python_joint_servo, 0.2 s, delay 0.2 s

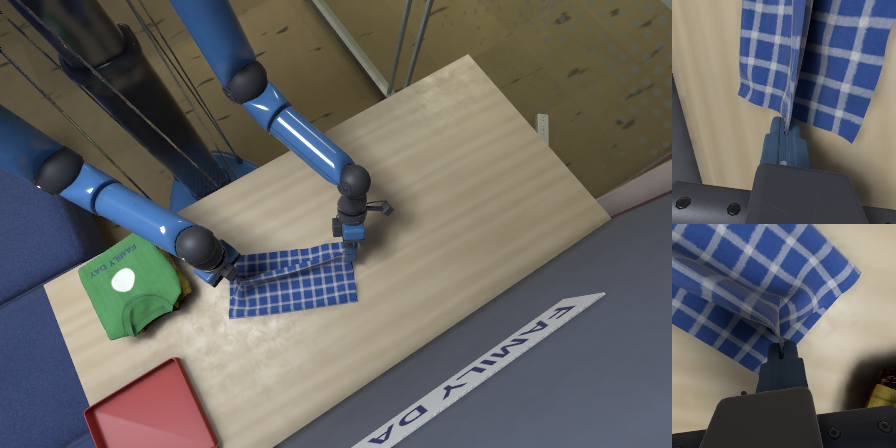R joints -30 7 84 -4 -86 8, 448 -19 57, 10 -2 -99, 37 -93 5, 2. L joints 16 9 76 28 -64 -141, 571 263 58, 46 -30 -83, -76 35 -55, 2. Torso joints 801. Base. Camera 721 128 993, -25 15 -96, 54 84 0
right.servo_j([-0.525, 0.124, 1.463, -0.064, -1.507, 0.148])
right.gripper.move(0.002)
left.servo_j([0.287, 0.153, 1.318, 0.487, -1.116, -2.455])
left.gripper.move(0.002)
torso.move(0.801)
base.move(0.000, 0.000, 0.000)

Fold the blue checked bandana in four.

right.servo_j([-0.546, 0.117, 1.419, -0.061, -1.469, 0.172])
right.gripper.move(0.000)
left.servo_j([0.325, 0.132, 1.267, 0.558, -1.057, -2.553])
left.gripper.move(0.000)
